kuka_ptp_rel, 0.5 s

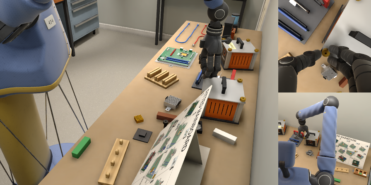R joints 128 12 -143 101 -42 28 -105, 796 -83 137, 0 0 -100, 14 -99 1, 14, tips 0 -19 175, 15 18 177, -15 18 177. Torso joints 649. Base. Camera 463 -979 662, 4 82 -57, 100 -4 1

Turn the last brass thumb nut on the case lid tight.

PTP_REL {A1 1.42, A2 -1.58, A3 -2.96, A4 0.47, A5 3.95, A6 0.76, A7 -47.21}
GRIP(14.0)
SET_index({index_x 0.0, index_y 1.2, index_z -0.6})
